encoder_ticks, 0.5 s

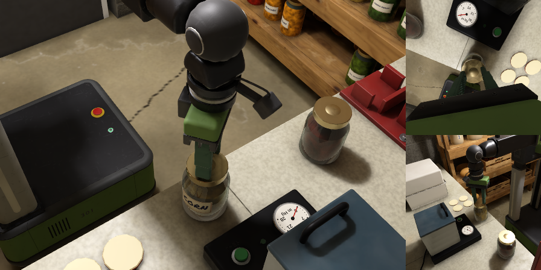R joints 87 226 0 -90 -34, 94 -745 136, 0 0 -100, -79 -61 0, 40. Torso joints 742. Camera -189 -1098 759, 38 50 -78, 82 -57 3
3034,226,2049,1023,1657,40,742

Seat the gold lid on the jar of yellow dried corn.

3034,226,2049,1024,1658,40,736
